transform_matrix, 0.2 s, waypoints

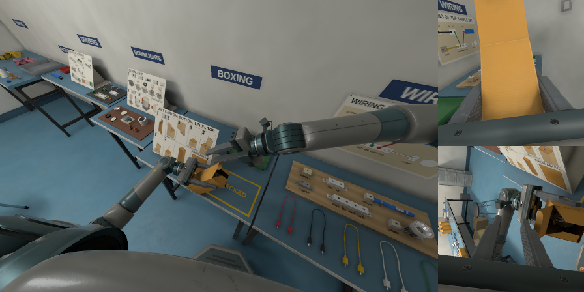R 438 107 327, 6 81 -59, -4 -59 -81, 35. L 438 93 162, -7 -100 1, -100 7 0, 71. Base. Camera 131 18 754, 64 14 -76, 21 -98 0
right matrix: 0.998 -0.038 0.056 0.438 -0.068 -0.587 0.807 0.107 0.002 -0.809 -0.588 0.327; gripper: 0.035
left matrix: -0.001 -0.997 -0.074 0.438 0.015 0.074 -0.997 0.093 1.000 -0.002 0.015 0.162; gripper: 0.071
base: 0.000 0.000 0.000

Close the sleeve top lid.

right matrix: 0.997 -0.038 0.063 0.436 -0.073 -0.583 0.809 0.086 0.006 -0.812 -0.584 0.289
left matrix: 0.000 -0.997 -0.075 0.438 0.022 0.075 -0.997 0.093 1.000 -0.002 0.022 0.162; gripper: 0.062
